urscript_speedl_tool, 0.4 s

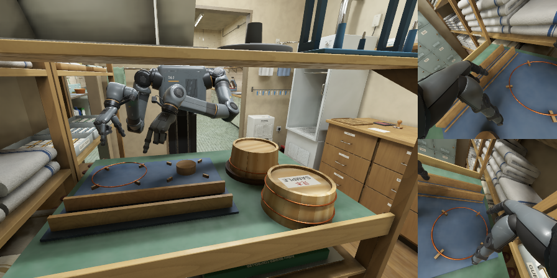R -413 262 775, 16 99 -4, -36 2 -93, 68, tips 17 -13 122, 29 106 123, 6 36 72, -12 33 68. L -209 263 702, -20 98 6, 18 -2 98, 68, tips 17 13 122, 29 -106 124, 6 -36 72, -12 -33 68. Base. Camera 1227, 0 32 95, 100 -1 0

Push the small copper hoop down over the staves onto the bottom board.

speedl(in_tool([-0.127, 0.089, 0.158, -0.02, -0.05, 0.05]), a=5) # right
rq_move(75) # right
set_thumb([0.000, 0.000, 0.000]) # right
set_index([0.000, 0.000, 0.000]) # right
set_middle([0.000, 0.000, 0.000]) # right
set_ring([0.000, 0.000, 0.000]) # right
speedl(in_tool([0.090, -0.049, 0.211, -0.01, -0.11, 0.09]), a=5) # left
rq_move(76) # left
set_thumb([0.000, 0.000, 0.000]) # left
set_index([0.000, 0.000, 0.000]) # left
set_middle([0.000, 0.000, 0.000]) # left
set_ring([0.000, 0.000, 0.000]) # left
set_base([0.000, 0.000, 0.000])
